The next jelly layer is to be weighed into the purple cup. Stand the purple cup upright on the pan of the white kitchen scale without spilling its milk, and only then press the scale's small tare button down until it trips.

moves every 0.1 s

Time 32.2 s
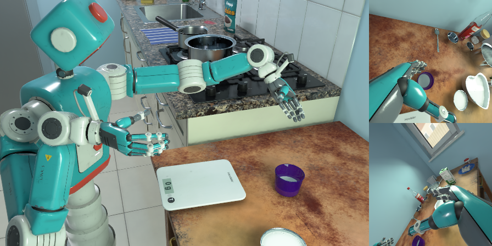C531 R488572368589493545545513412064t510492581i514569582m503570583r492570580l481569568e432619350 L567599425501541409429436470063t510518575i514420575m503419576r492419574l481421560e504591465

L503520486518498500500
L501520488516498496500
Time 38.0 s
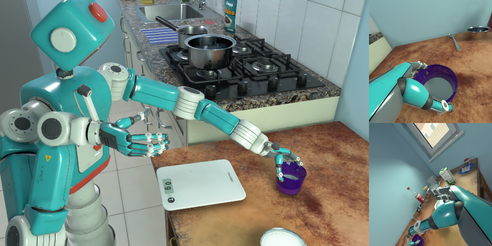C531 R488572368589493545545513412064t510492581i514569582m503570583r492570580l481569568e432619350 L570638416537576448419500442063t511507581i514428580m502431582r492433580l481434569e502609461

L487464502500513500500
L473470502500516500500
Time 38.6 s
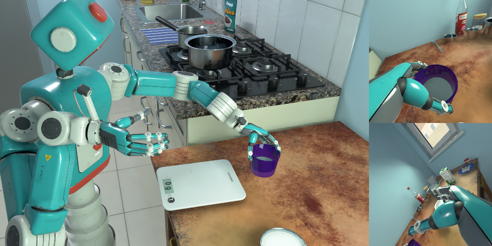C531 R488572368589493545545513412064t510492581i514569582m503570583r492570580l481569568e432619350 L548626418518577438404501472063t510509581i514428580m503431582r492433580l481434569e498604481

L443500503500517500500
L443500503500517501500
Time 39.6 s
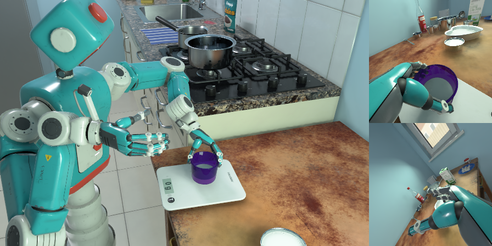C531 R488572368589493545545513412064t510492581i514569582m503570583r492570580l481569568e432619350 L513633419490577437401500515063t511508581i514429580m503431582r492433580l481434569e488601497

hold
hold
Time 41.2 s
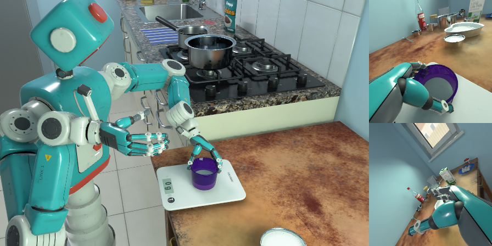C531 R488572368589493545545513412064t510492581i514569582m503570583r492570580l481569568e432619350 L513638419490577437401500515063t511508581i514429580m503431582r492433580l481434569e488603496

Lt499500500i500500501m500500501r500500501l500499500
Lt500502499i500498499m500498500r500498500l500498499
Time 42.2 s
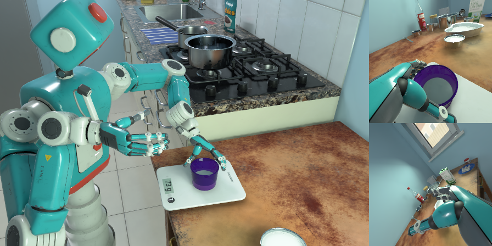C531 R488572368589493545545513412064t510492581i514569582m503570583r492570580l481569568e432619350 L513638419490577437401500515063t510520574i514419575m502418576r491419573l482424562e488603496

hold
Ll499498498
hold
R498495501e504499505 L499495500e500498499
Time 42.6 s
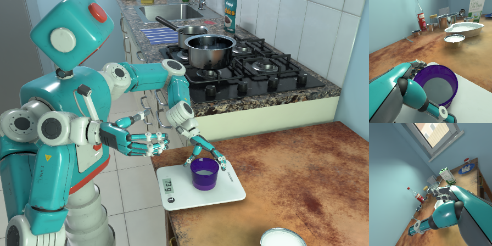C531 R488572368589493545545513412064t510492581i514569582m503570583r492570580l481569568e432619350 L513637419490577437401500515063t510520574i514419575m502418576r491419573l481424562e488603496

R498487501e508495510 L499488500e498494500
R498480501e509489512 L499480501l500498498e497489500
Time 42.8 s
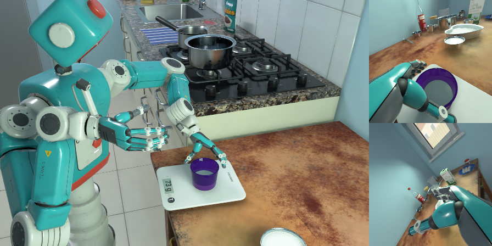C531 R488569368589493545545513412064t510492581i514569582m503570583r492570580l481569568e434618351 L513634419490577437401500515063t510520574i514419575m502418576r491419573l481424562e488601496

R498474500e510483511 L498474501e497486500
R498471500e511479510 L498471500500500499500l500498498e497484499
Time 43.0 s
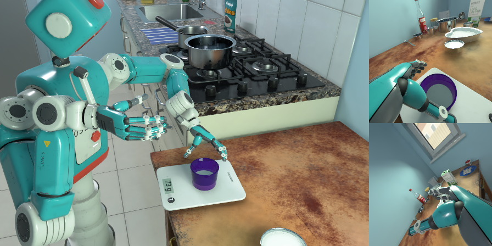C531 R487563368589493545545513412064t510492581i514569582m503570583r492570580l481569568e436614354 L513628419490577437401500515063t510520574i514419575m502418576r491419573l482423562e487598496

R498473500e508479509 L499474500e498484499
R499477500e505481509 L499477500l499498498e498485499
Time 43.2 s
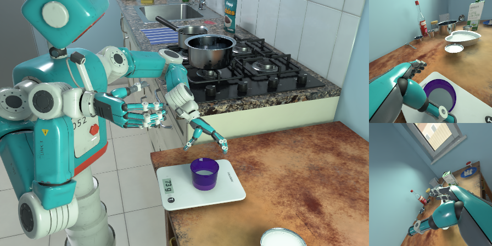C531 R487558368589493545545513412064t510492581i514569582m503570583r492570580l481569568e438609355 L513623419491577437401501515063t510520574i514419575m502418576r491419573l481423561e486594497

R499478500e504483509 L499478500e498486498
R499478500e503483509 L498478500e497487498
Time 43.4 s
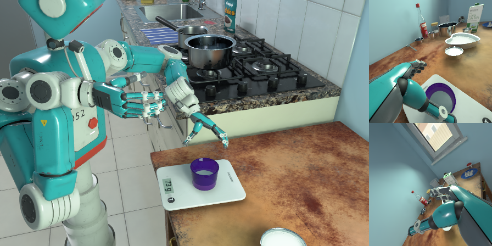C531 R488553368589493545545513412064t510492581i514569582m503570583r492570580l481569568e439605357 L513618419491577437401500515063t510520574i514419575m502418576r491419573l481422561e485591496

R498479500e503483510 L498479500e497487498
R498482499e502486512 L498482500e496490497
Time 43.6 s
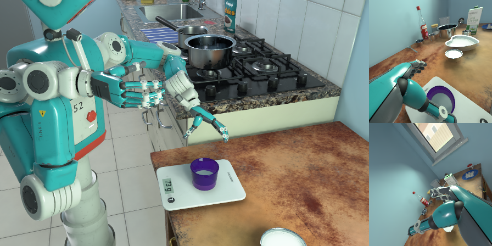C531 R488549368589493545546513412064t510492581i514569582m503570583r492570580l481569568e440601359 L513614419491577437401500515063t510520574i514419575m502418576r491419573l481422560e485588496

R499489499e502493513 L499489500e496496497
Re502499509 Le497503497
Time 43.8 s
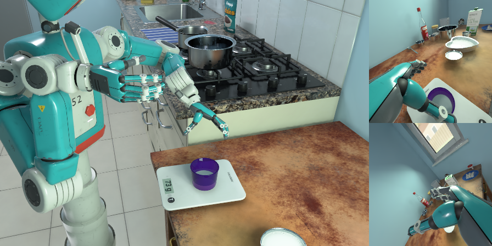C531 R488547368589493545546513412064t510492581i514569582m503570583r492570580l481569568e440599362 L513613419491577437401500515063t510520574i514419575m502418576r491419573l481422560e483586496

Ll500499499
hold
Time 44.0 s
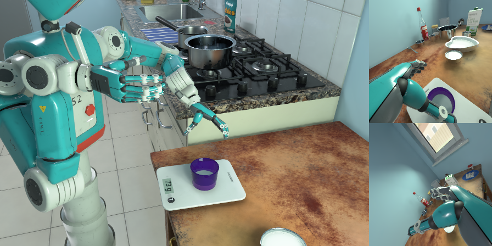C531 R488547368589493545545513412064t510492581i514569582m503570583r492570580l481569568e441599363 L513613419491577437401500515063t510520574i514419575m502418576r491419573l481422560e483587496

L499498500500500500500
hold
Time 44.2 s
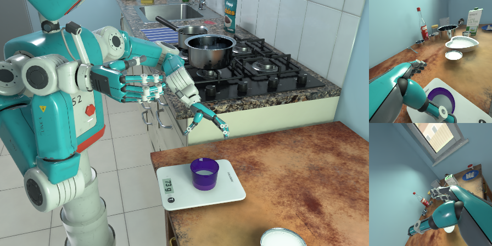C531 R488547368589493545545513412064t510492581i514569582m503570583r492570580l481569568e441599363 L513613419491577437401500515063t510520574i514419575m502418576r491419573l481421560e483587496

L497500499
L490504494501500500500
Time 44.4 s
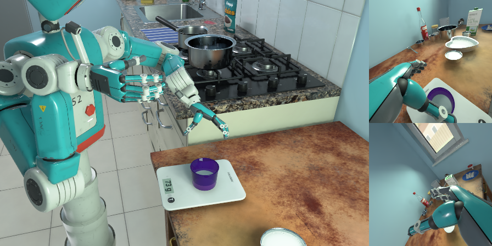C531 R488547368589493545545513412064t510492581i514569582m503570583r492570580l481569568e441599363 L513613419491577437401500515063t510520574i514419575m502418576r491419573l481421560e483587496

L482510488503500500500
L474515482504500499500
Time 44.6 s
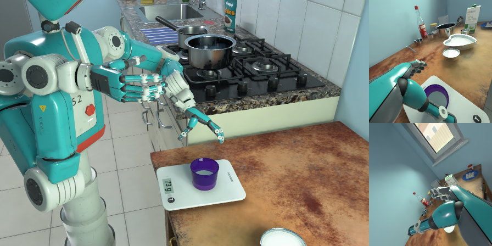C531 R488547368589493545545513412064t510492581i514569582m503570583r492570580l481569568e441599363 L509616416491578439401500515063t510520574i514419575m502418576r491419573l481421560e483591494

L467519477505499499500
L464521475506499499500
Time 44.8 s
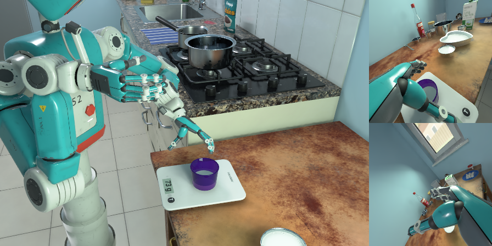C531 R488547368589493545545513412064t510492581i514569582m503570583r492570580l481569568e441599363 L502620411492581442401500514063t510520574i514419575m502418576r491419573l481421560e482598489

L465520476506499499500
L471516480505500500500
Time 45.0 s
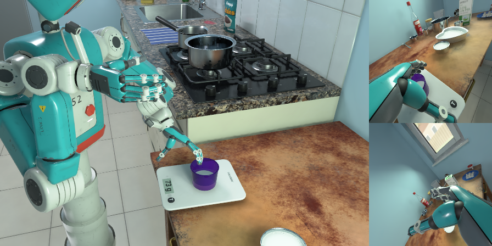C531 R488547368589493545545513412064t510492581i514569582m503570583r492570580l481569568e441599363 L495624406493583445401500513063t510520574i514419575m502418576r491419573l481421560e480605482

L478512485504500500500
L488507492
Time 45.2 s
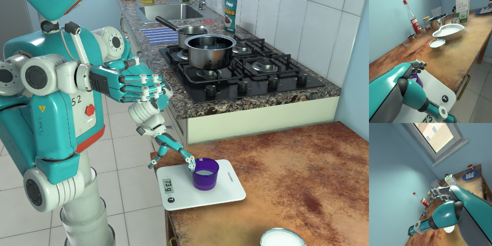C531 R488547368589493545545513412064t510492581i514569582m503570583r492570580l481569568e441599363 L491627403493585447401500513063t510520574i514419575m502418576r491419573l481421560e478609477

hold
hold
L499499501
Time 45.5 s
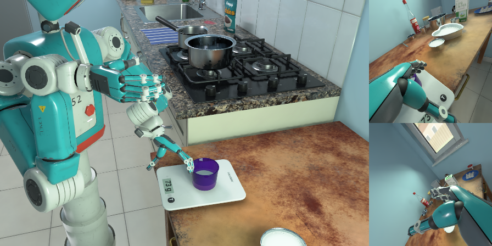C531 R488547368589493545545513412064t510492581i514569582m503570583r492570580l481569568e441599363 L491627403493585447401500513063t510520574i514419575m502418576r491419573l481421560e477609476

hold
Lt502499501i500499500
Lt520486505i501496497m500497500r500499500
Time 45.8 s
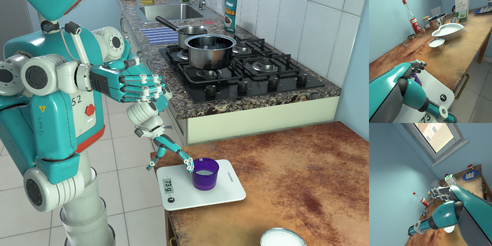C531 R488547368589493545545513412064t510492581i514569582m503570583r492570580l481569568e441599363 L491627403492585447401500513063t512519575i514418575m502418576r491419573l481421560e477609476

Lt537466501i502492494m500493499r500496498l499499499
Lt540447489i503492494m500485495r498490495l496499498
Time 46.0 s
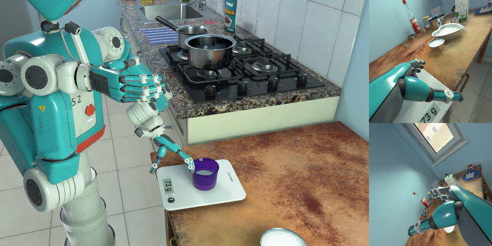C531 R488547368589493545545513412064t510492581i514569582m503570583r492570580l481569568e441599363 L491627403492585447401500513063t539498578i516413571m502412575r491416572l480421559e477609476

Lt520437476i502492493m500485493r497490494l495499499
Lt494445473i502494494m501491495r498491493l494498497
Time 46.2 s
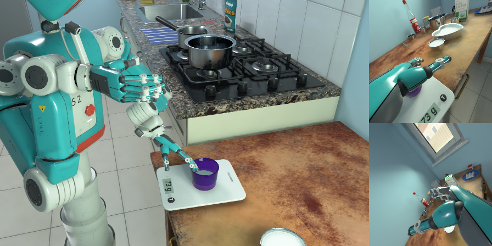C531 R488547368589493545545513412064t510492581i514569582m503570583r492570580l481569568e441599363 L491627403492585447401500513042t557457561i517408567m502401570r489408568l477421559e477609476

Lt483466484i501496496m501496497
Lt485484493i500500501m500499499r500498498l498499498
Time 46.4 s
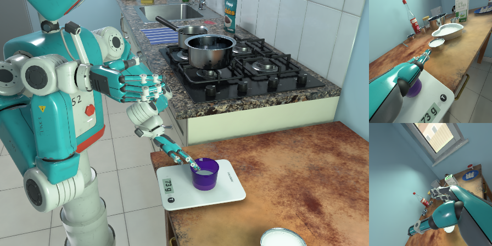C531 R488547368589493545545513412064t510492581i514569582m503570583r492570580l481569568e441599363 L491627403492585447401500513023t544436550i518406564m503399568r489405565l474420558e477609476

Lt493499502i496513512m499512509r500504504
Lt494511508i494534520m499545514r501526514l501511508
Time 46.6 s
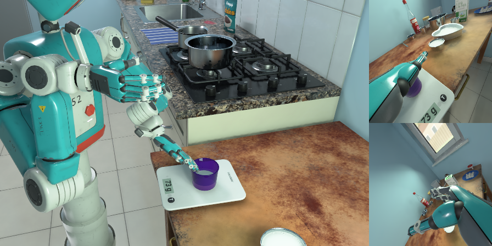C531 R488547368589493545545513412064t510492581i514569582m503570583r492570580l481569568e441599363 L491627403492585447401500513014t539435552i515414573m502408576r489408568l474421559e477609476

Lt489521508i494552515m501566494r503557506l506538509
Lt482527502i497544506m502554470r504561477l510550490
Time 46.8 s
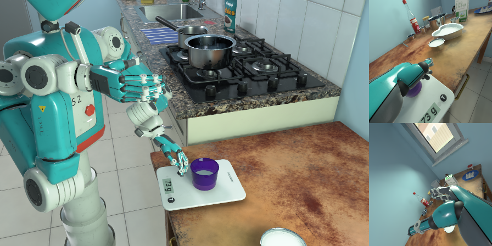C531 R488547368589493545545513412064t510492581i514569582m503570583r492570580l481569568e441599363 L491627403492585447401500513000t531448558i510449585m501459574r491450577l478449571e477609476

Lt481525496i500529498m504525469r503538465l508539471
Li501513497l507514472
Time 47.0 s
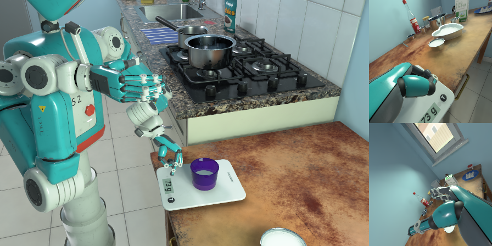C531 R488547368589493545545513412064t510492581i514569582m503570583r492570580l481569568e441599363 L491627403492585447401500513000t519464556i511465583m504471552r493473548l485475547e477609476

Lt493509498i501506499m500501495l502501487
hold
